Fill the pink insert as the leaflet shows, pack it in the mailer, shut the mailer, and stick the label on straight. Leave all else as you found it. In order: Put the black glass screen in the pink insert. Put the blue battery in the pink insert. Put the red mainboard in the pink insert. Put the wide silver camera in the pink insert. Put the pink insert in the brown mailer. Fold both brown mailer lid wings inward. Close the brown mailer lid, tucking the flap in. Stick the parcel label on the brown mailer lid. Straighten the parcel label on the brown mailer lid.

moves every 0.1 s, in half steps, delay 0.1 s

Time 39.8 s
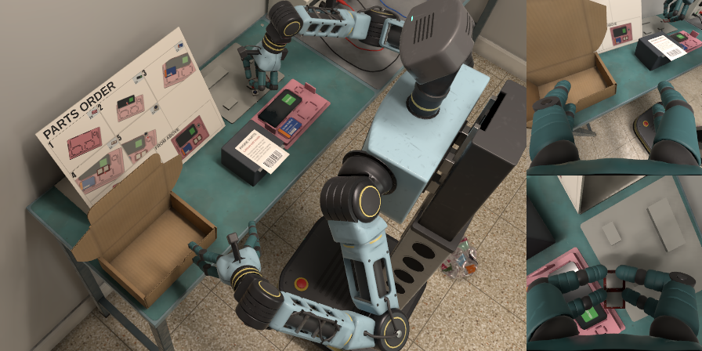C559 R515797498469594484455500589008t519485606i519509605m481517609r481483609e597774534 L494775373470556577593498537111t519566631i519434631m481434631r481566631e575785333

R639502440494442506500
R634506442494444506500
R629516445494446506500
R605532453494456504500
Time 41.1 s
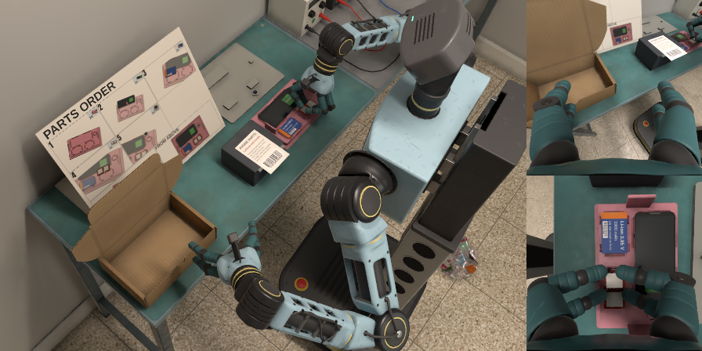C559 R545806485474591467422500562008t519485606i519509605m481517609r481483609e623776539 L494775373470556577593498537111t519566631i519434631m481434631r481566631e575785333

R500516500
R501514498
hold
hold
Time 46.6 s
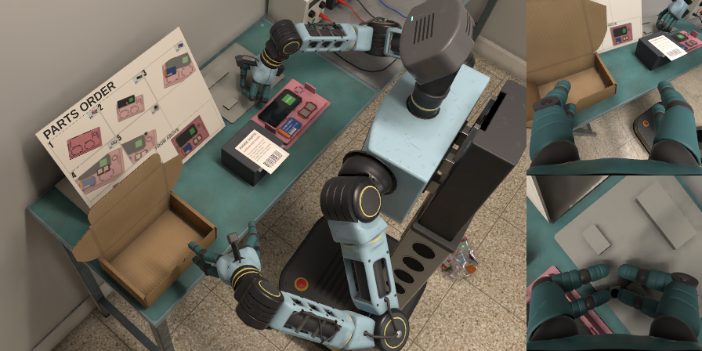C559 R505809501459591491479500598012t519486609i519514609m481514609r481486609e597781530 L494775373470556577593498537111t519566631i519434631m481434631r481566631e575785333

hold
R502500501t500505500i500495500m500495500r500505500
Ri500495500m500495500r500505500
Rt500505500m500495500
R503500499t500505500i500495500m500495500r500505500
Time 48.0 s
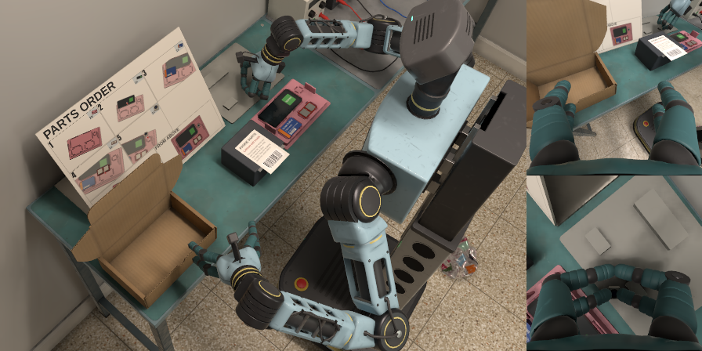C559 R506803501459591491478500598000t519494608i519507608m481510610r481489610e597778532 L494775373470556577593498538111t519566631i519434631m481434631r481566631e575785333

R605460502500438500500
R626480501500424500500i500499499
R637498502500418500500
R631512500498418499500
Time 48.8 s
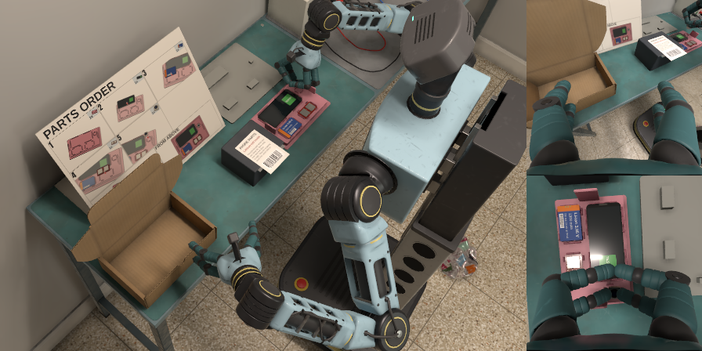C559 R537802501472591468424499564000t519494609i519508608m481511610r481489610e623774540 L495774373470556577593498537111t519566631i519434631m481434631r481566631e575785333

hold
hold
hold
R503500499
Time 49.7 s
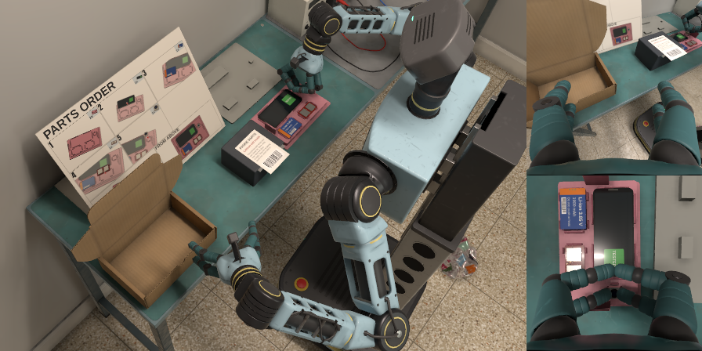C559 R538806501473590466422500562000t519494609i519508608m481511610r481489610e624774540 L494775373470556577593498538111t519566631i519434631m481434631r481566631e575785333

hold
R502504501
hold
hold
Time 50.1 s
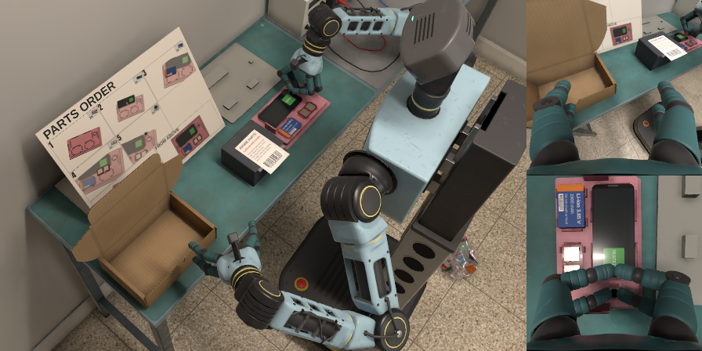C559 R538807501473590466422500562000t519494609i519508608m481511610r481489610e625775540 L494775373470556577593498538111t519566631i519434631m481434631r481566631e575785333

Rt500500499m500497498r500503498
Rt500496500i500503500m500501498r500500498
R502498501t500491501i500508501m500505499r500496499
Rt500490501i500509501m500506500r500495500
Rm500505500
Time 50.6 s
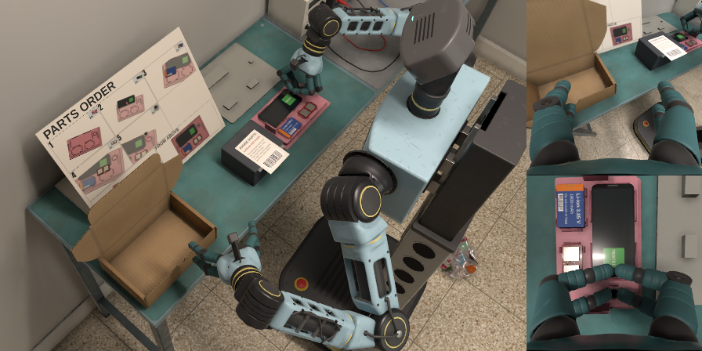C559 R538807501473590466422500562007t519488609i519511609m481513609r481487609e625775540 L494775373470556577593498538111t519566631i519434631m481434631r481566631e575785333

Rt500497500r500497500
R501498498
hold
hold
R502498501
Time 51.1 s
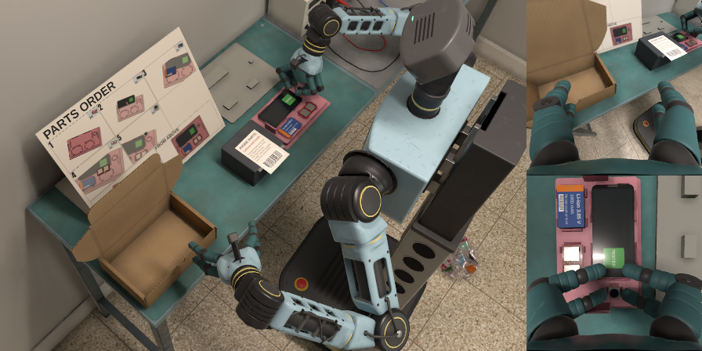C559 R538807501473590466422500562017t519483609i519517609m481516609r481484609e625775540 L494775373470556577593498538111t519566631i519434631m481434631r481566631e575785333

R502496501
R502494501
hold
hold
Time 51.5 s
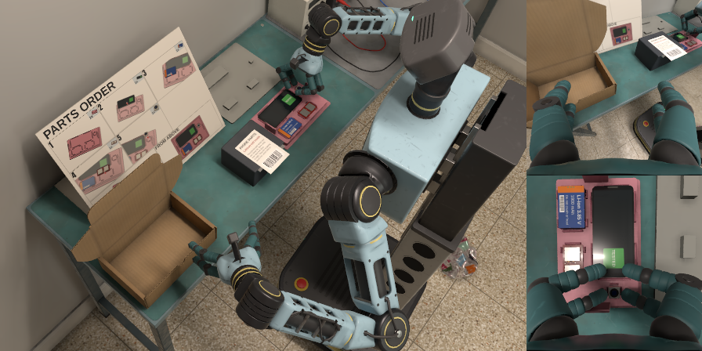C559 R538806501473590466422500562017t519483609i519517609m481516609r481483609e625774540 L494775373470556577593498538111t519566631i519434631m481434631r481566631e575785333

hold
hold
R503478499
R503456499
R502442501
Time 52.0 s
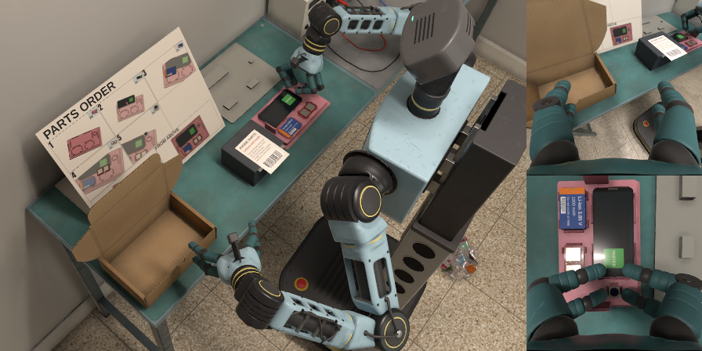C559 R538804501473590466422500562017t519483609i519517609m481516609r481483609e624774540 L494775373470556577593498538111t519566631i519434631m481434631r481566631e575785333

R501442498
R500460500
hold
hold
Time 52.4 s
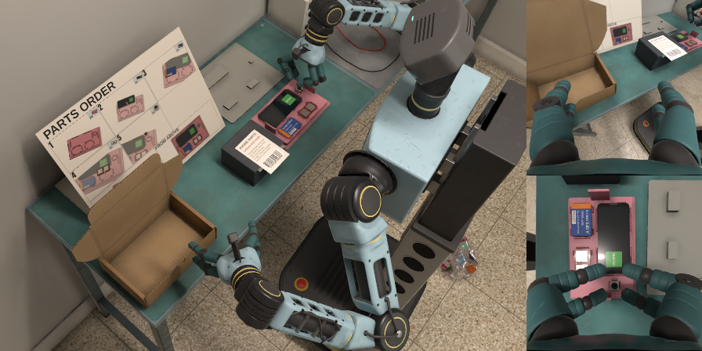C559 R538796501473590466422500562017t519483609i519517609m481516609r481483609e622772541 L494775373470556577593498538111t519566631i519434631m481434631r481566631e575785333

hold
R503498499
hold
Rt500498503i500502503m500502503r500498503
Rt500488513i500512513m500512513r500488513
Rt500472521i500530522m500530522r500470522
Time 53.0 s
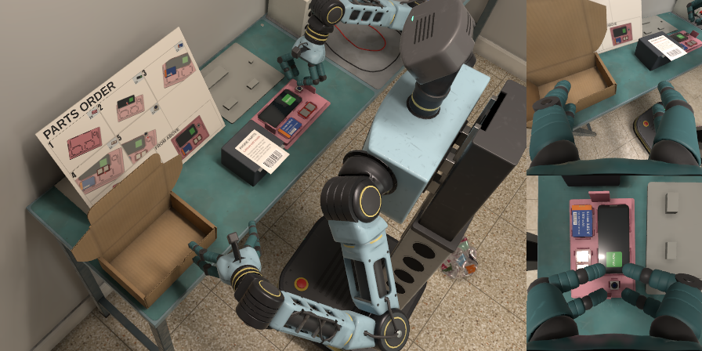C559 R538796501473590466422500562023t519480614i519519613m481519613r481481612e622772541 L494775373470556577593498538111t519566631i519434631m481434631r481566631e575785333

Rt500461518i500542519m500542519r500458519
Rt500463509i500538511m500538511r500462511
Ri500523503m500523503r500477503
Rt500489499i500512499m500512499r500488499
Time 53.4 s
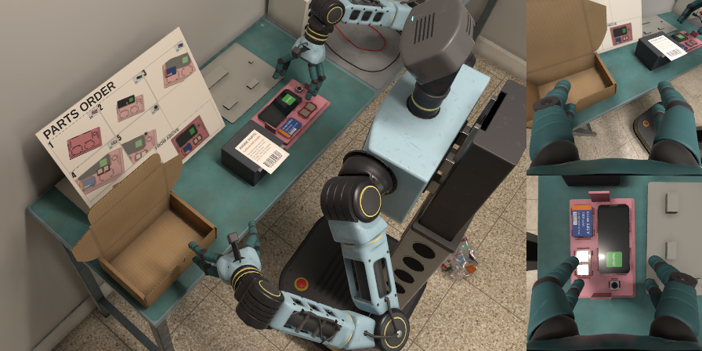C559 R538796501473590466422500562107t519437631i519561632m481561632r481439632e622772541 L494775373470556577593498538111t519566631i519434631m481434631r481566631e575785333

hold
hold
Le490512509
Rm500501500r500499500 Le474536525
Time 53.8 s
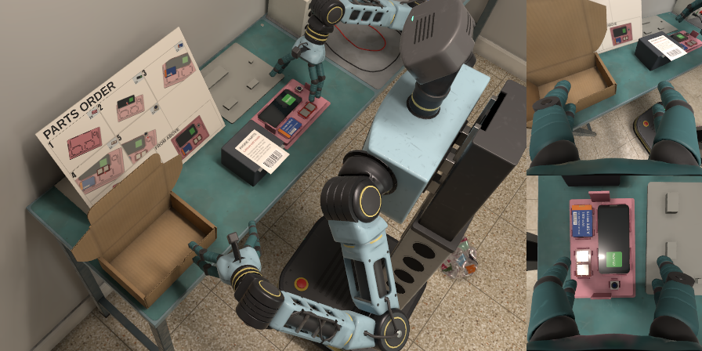C559 R538796501473590466422500562112t519434631i519566631m481565631r481435631e622772541 L494775373470556577593498537111t519566631i519434631m481434631r481566631e575785333

Le456556542
Le441566554
Le432566561
R502500501502498501500t500507500i500493500m500493500r500508500 L503500503498504499500t500493500i500507500m500507500r500493500e428556556
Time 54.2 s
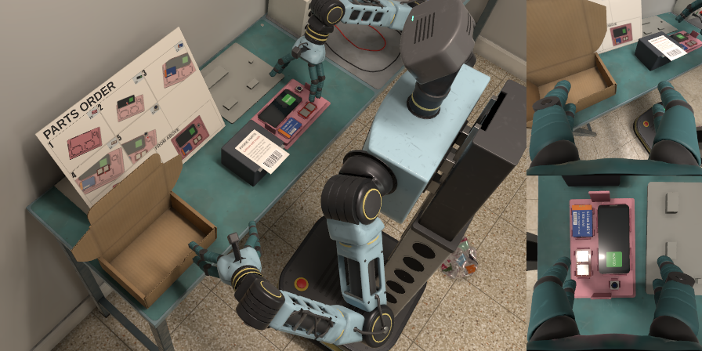C559 R538796501473590466422500562112t519434631i519566631m481566631r481434631e622772541 L495774373470556577593498538111t519566631i519434631m481434631r481566631e567794340

R504498501504484501500t500513500i500488500m500488500r500513500 L505502516493524502500t500488500i500512500m500512500r500488500e431530529
R508496503506468502500t500512500m500488500 L507502534488546504500t500488500i500512500m500512500r500488500
R509492503508450501500t500512500i500490500m500489500r500511500 L511504554481572506500t500489500i500511500m500511500r500489500
R513490506510436501500t500512500i500490500m500489500r500511500 L513504568477590507500t500489500i500511500m500511500r500489500
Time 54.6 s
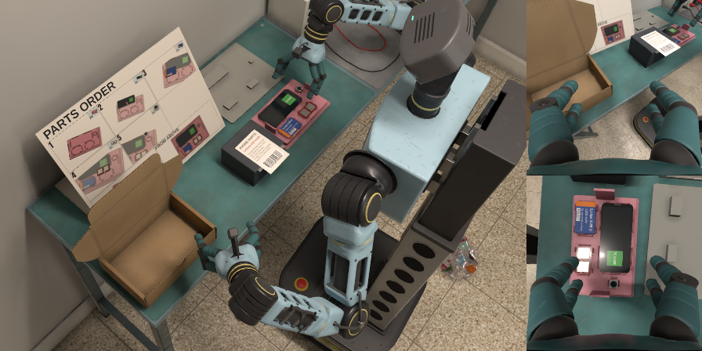C559 R539796501477591465414498551090t519448631i519554632m481554631r481447631e621771541 L496775377484559579598501519090t519553631i519446631m481446631r481554631e557797343

R513488506512426502500t500512500i500490500m500489500r500512500 L516506575474600508500t500489500i500511500m500511500r500489500e408440437
R514490507514420503500t500512500i500490500m500489500r500512500 L517506580474604508500t500489500i500511500m500511500r500489500e397426437
R515490505515418501500t500512500i500490500m500489500r500511500e460482505 L519506580474606508500t500489500i500511500m500511500r500489500
R516488508515420501500t500506500i500490500m500489500r500512500e463470509 L520506583476606509500t500489500i500511500m500511500r500489500
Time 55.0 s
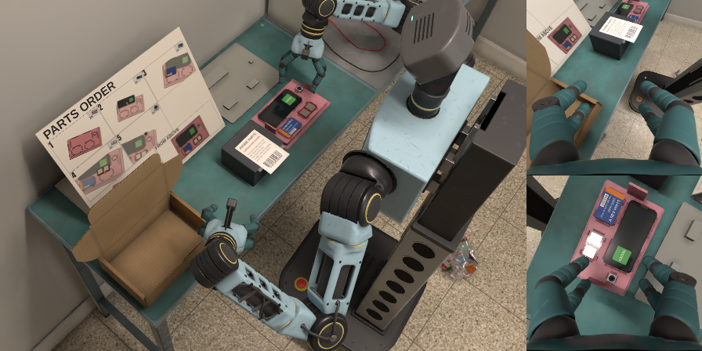C559 R541794503491593465401495512064t519463631i519543632m481542632r481460631e615770542 L499776390523571567593504463064t519539631i519458631m481458631r481542631e541787333

R515488505515420501500t500505500i500490500m500490500r500505500e466454514 L520506585477606511500t500495500i500511500m500511500r500489500
R514488507515422501500t500503500i500495500m500495500r500505500e471442517 L521506581481600512500t500495500i500505500m500505500r500495500
R513490505512436502500t500503500i500495500m500496500r500504500e478446516 L520504566485582514500t500499500i500501500m500501500r500499500
R513492505508450501500i500498499m500497499r500503499e484462509 L517502550492564512500t500492498i500509498m500509498r500491498
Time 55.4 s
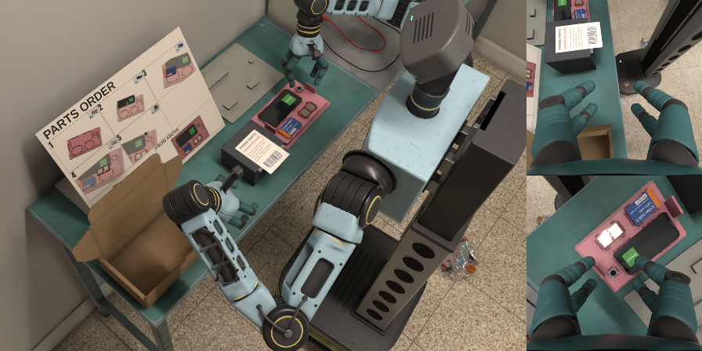C559 R543793504504596472405495469051t519468631i519535632m481533632r481467631e610762544 L502778402548580536559501419049t519532631i519467631m481467631r481533631e520769330

R511494504506462500500t500506499i500489498m500489498r500510498e487472506 L514502541496550511500t500498499i500502499m500502499r500498499
R509494503506466500500t500501500i500498500m500498500r500502500e488478504 L511502536501544511500t500493499i500511498m500511498r500489498e451400507
R508494503506464500500i500499500m500501500r500499500e488476504 L511504536501544511500t500503501i500498501m500498501r500502501e450452529
R509492503508452503500e488468504 L514504547504560514500e436540582
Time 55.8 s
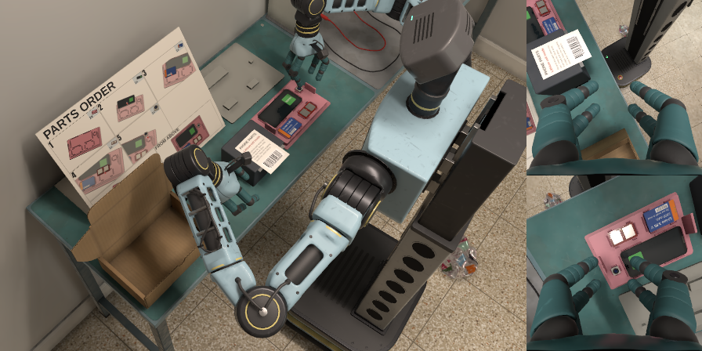C559 R545792504510597477414496450043t519470631i519530631m481529631r481471631e608758545 L504779407551583520534501406037t519527630i519474630m481474630r481526630e511753331

R513490505509436503500e487460506 L517504567504580520500i500495501m500495501r500505501e419566618
R515490505508426507500e491454508 L523504582506596525500e412536635
R517490506508420507500e496462507 L525504587505604529500e415484630
R519490506505420510500 L528504586507604530500e428454619
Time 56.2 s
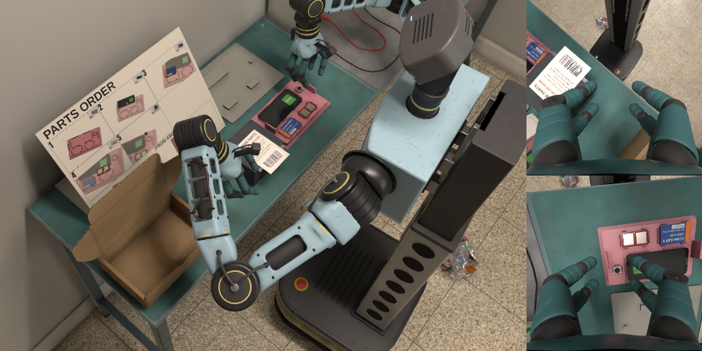C559 R547791505514598486438497422045t519469631i519531631m481531631r481469631e607751546 L506780418546589498487505401046t519531631i519469631m481469631r481531631e498760350

R519488506504420512500 L528506584507604530500e440444615
R520488505502420513500 L529506582510604527500e453450613
R519488506499418515500 L527506581513606524500e466458613
R519488506499418515500 L527506581519606517500e479476605
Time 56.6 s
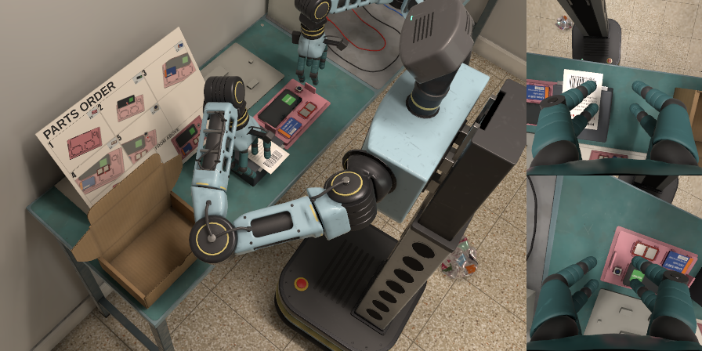C559 R549789506512599493478496403045t519469631i519531631m481531631r481469631e609749547 L510781431526595481435502424046t519531631i519469631m481469631r481531631e489753369

R519488506499418515500 L528506579523606512500
R517488506499420515500 L528508577527606507500
R518490504497420514500 L527508577530606504500
R518490504497420514500 L527508577532606500500
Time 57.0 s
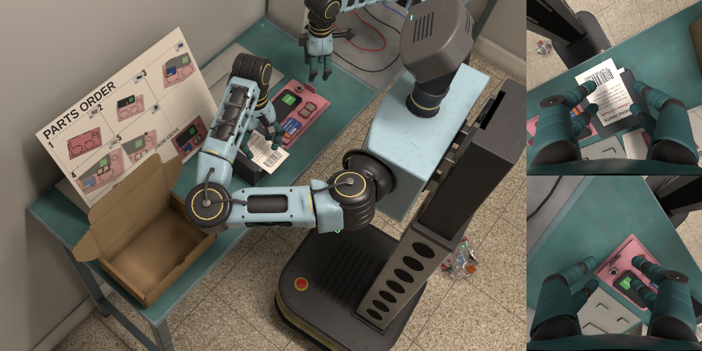C559 R552787508506600496523495403045t519469631i519531631m481531631r481469631e613749547 L514782443509598483404504474046t519531631i519469631m481469631r481531631e488752383

R518490504500418513500 L526508579530604498500
R512494502499418515500 L526510579530604498500e504498544
R504502495500422513500 L528516584530602498500e500472536
R486520480498436512500 L534528592528592499500e502456545
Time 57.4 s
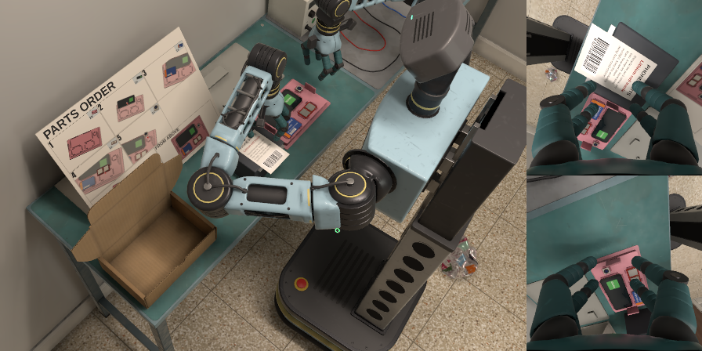C559 R554786508500600497563498422045t519469631i519531631m481531631r481469631e618749548 L517784456503600494405505531046t519531631i519469631m481469631r481531631e488751392

R469532468499452508500 L539540596523574500500e506468555
R460538463500470506500 L537546589517548500500
R463534466 L532544572
R476522477 L522530546507510498500
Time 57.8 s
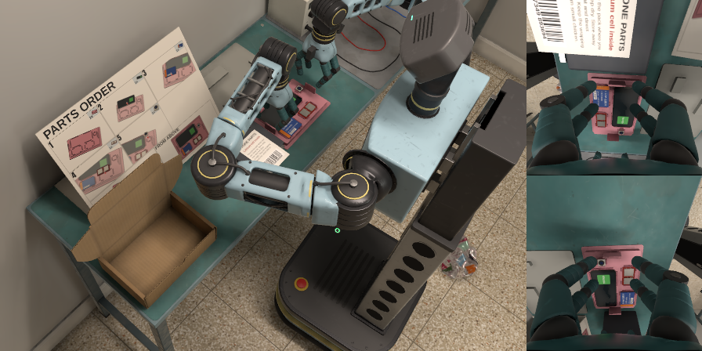C559 R548792504497600496578500438045t519469631i519531631m481531631r481469631e613752547 L523791471502600502421501561046t519531631i519469631m481469631r481531631e490748401

L514516522
hold
hold
hold
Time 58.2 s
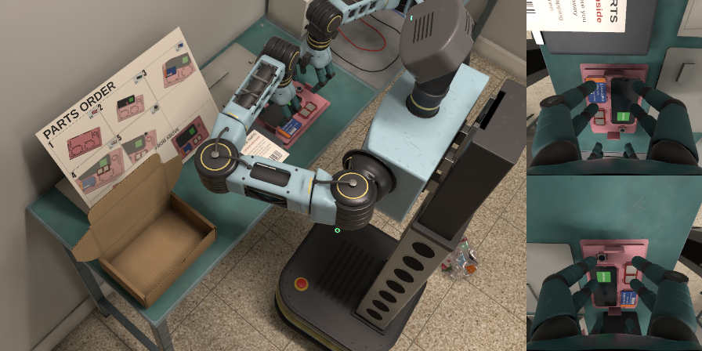C559 R547793502496600496579500438045t519469631i519531631m481531631r481469631e611753547 L524793474503600504422500562046t519531631i519469631m481469631r481531631e491749403

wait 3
R499498496
L501498496
hold
hold
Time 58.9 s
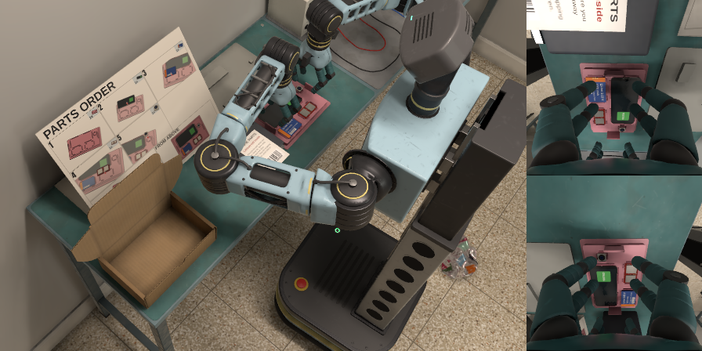C559 R547793502496600496578500438045t519469631i519531631m481531631r481469631e611753546 L524793474503600504421500562046t519531631i519469631m481469631r481531631e491749403

hold
R503524499 L503524499
R503548499 L502548501
R503562499 L502562501
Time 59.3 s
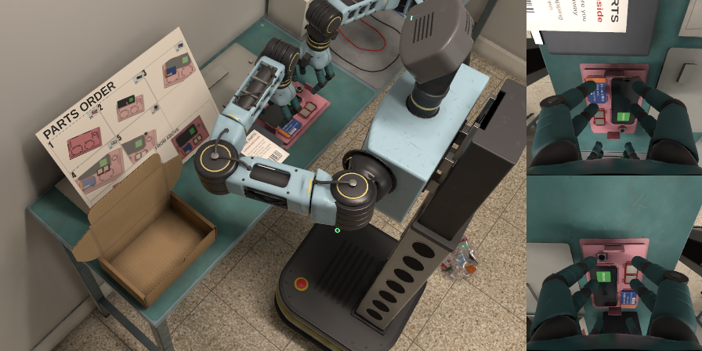C559 R547796502496600496578500438045t519469631i519531631m481531631r481469631e611754546 L524796474503600504421500562046t519531631i519469631m481469631r481531631e491750403

R503558499 L503560499
R503540499 L501540498
R503520499500500500500
hold
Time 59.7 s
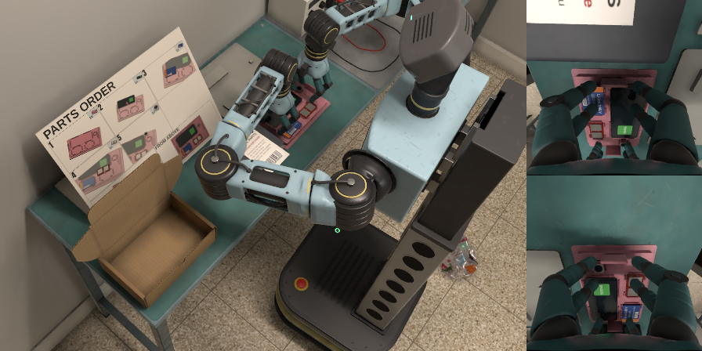C559 R547803502496600496578500438045t519469631i519531631m481531631r481469631e612757546 L524803474503600504421500562046t519531631i519469631m481469631r481531631e491754402

R501500498
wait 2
Rt500505500i500495500m500495500r500504500 Lt500495500i500505500m500505500r500495500
hold
Rt500505500i500495500r500504500 Lt500495500i500505500m500505500r500495500
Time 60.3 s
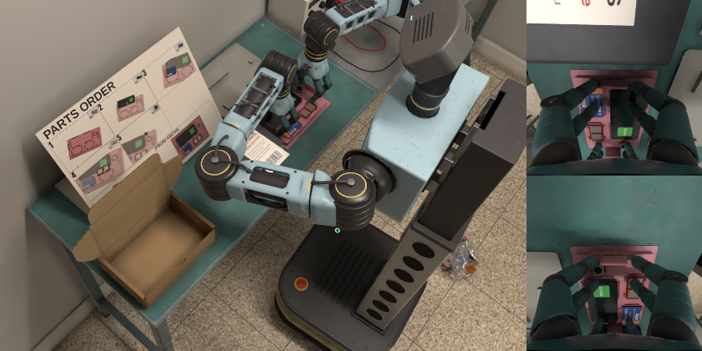C559 R547804502497600496578500438039t519473631i519528631m481528631r481471631e612757546 L524804474503600504421500562040t519528631i519471631m481471631r481529631e491754402

Rt500505500i500495500m500495500r500504500 Lt500495500i500505500m500505500r500494500
Ri500496500m500495500r500504500 Lt500497499i500504499m500504499r500496499
Rt500501500r500504500 Lt500492498i500512497m500512497r500488497
Rt500503499i500495499m500497499 Lt500487496i500521493m500520493r500481493
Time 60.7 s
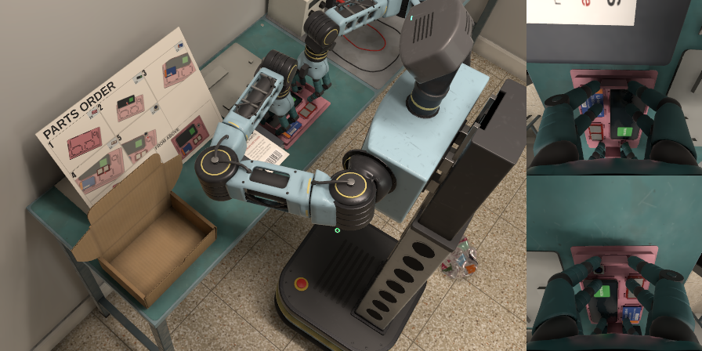C559 R547804502497600496578500438033t519476631i519525631m481523631r481475631e612757546 L524804474503600504421500562032t519524631i519475631m481477631r481522631e491754402

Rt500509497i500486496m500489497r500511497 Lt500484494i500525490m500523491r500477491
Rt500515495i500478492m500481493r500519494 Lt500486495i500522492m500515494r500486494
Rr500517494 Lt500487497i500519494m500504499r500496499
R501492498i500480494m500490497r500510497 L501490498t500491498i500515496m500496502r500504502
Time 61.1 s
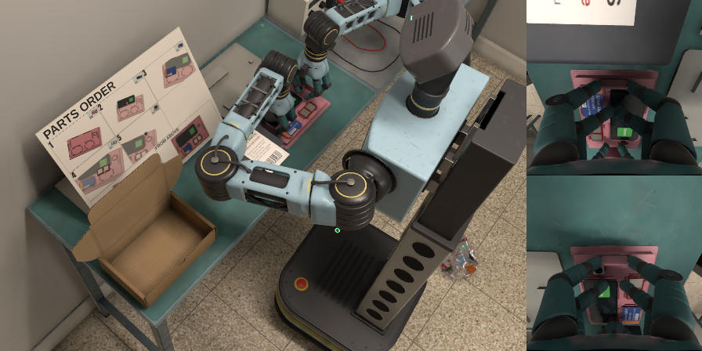C559 R547804502497600496578500438030t519477630i519524631m481509626r481490627e612757546 L524804474503600504421500562030t519523630i519476631m481494625r481506625e491754402

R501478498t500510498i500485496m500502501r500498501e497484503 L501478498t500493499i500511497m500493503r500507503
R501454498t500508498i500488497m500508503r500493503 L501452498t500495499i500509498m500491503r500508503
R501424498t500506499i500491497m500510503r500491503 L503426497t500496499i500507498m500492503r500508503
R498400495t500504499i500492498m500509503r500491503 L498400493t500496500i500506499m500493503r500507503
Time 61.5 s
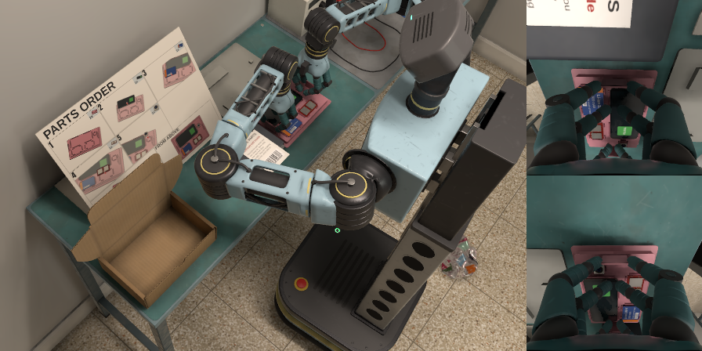C559 R547798502496600496578500438031t519477631i519525631m481512628r481487628e612754546 L524798474503600504421500562031t519523631i519476631m481486628r481514628e491751403

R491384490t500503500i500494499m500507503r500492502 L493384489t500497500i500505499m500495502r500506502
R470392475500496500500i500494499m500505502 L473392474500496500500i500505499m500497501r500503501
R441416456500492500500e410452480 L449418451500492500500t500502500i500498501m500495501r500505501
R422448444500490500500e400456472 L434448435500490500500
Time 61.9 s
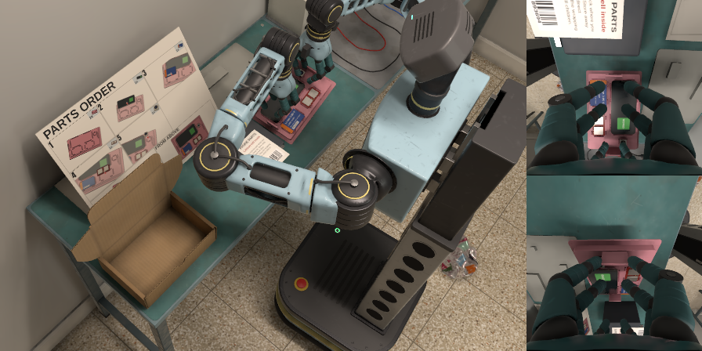C559 R543781500496600496579500439032t519477631i519525631m481519630r481480630e604748546 L521781471503600505420500561024t519521631i519480630m481481630r481519630e490744400

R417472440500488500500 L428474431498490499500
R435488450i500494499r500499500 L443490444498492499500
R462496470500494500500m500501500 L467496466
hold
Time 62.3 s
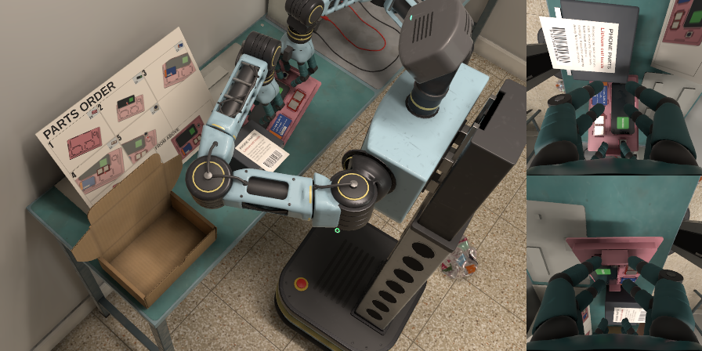C559 R532778492497600496582500443029t519478631i519524631m481519630r481479630e590743541 L511778462503600505418500557028t519522631i519478631m481478631r481522631e487744389

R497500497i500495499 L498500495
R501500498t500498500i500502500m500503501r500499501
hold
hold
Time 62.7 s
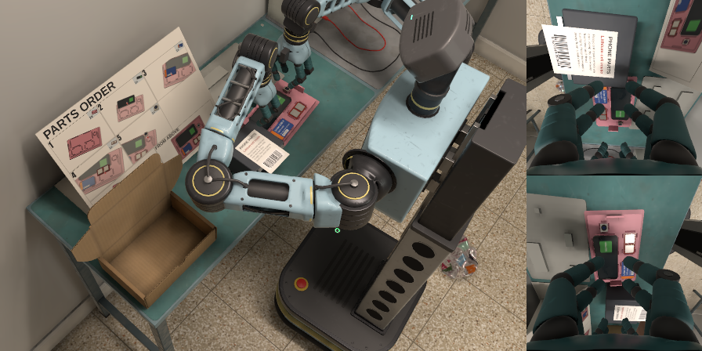C559 R531778491497600496583500444026t519478631i519521631m481522631r481478631e590743540 L511778461503600504418500557028t519522631i519478631m481478631r481522631e487744389

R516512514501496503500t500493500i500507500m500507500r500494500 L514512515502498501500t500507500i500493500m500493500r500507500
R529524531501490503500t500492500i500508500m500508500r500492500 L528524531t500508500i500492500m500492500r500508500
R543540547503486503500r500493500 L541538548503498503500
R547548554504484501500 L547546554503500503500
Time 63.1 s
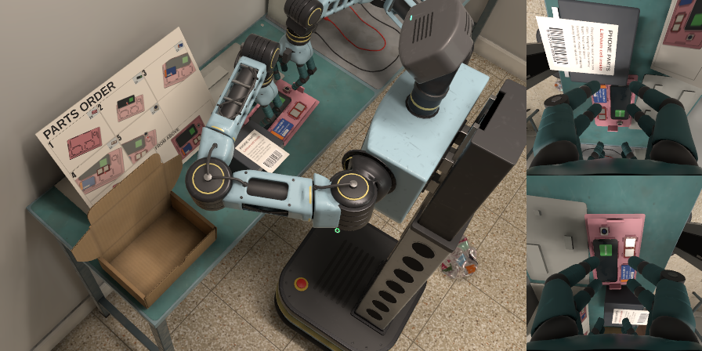C559 R534781495496600496585501447041t519471631i519528631m481528631r481472631e595745543 L514781465503600505417500556041t519529631i519472631m481471631r481528631e488745393

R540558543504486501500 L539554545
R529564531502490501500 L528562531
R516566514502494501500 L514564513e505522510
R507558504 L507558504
